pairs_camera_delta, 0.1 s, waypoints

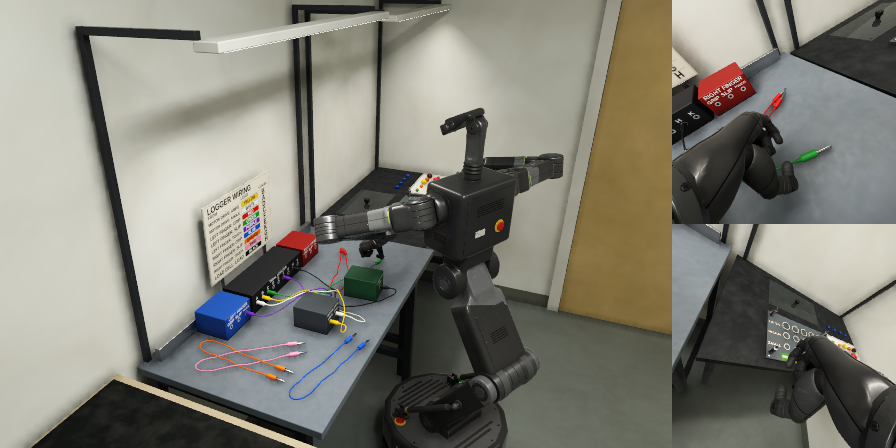R 530 -107 2444, 1 90 43, -67 -31 68, 16, tips 17 25 106, 17 69 107, 6 44 74, -10 40 66, -22 39 60. L 159 139 2238, 19 76 62, 80 25 -55, 17, tips 17 -24 107, 17 -69 108, 7 -44 74, -10 -40 66, -22 -39 59. Base. Camera 1947, -1 -90 -43

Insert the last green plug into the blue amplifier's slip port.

R: position x=-1 y=-1 z=-1 rotation rx=-0.1 ry=-0.2 rz=+0.0 grip=+1 thumb thumb_x=+0 thumb_y=+0 thumb_z=+0 index index_x=+0 index_y=+0 index_z=+0 middle middle_x=+0 middle_y=+0 middle_z=+1 ring ring_x=+0 ring_y=+0 ring_z=+0 little little_x=+0 little_y=+0 little_z=+0 | L: position x=+3 y=+1 z=+2 rotation rx=+0.1 ry=+0.3 rz=+0.2 grip=+1 thumb thumb_x=+0 thumb_y=+0 thumb_z=+0 index index_x=-1 index_y=-1 index_z=+1 middle middle_x=+0 middle_y=+0 middle_z=+0 ring ring_x=+0 ring_y=-1 ring_z=-1 little little_x=+0 little_y=+0 little_z=+0 | base forward=+0 left=+0 turn_left=+0.0
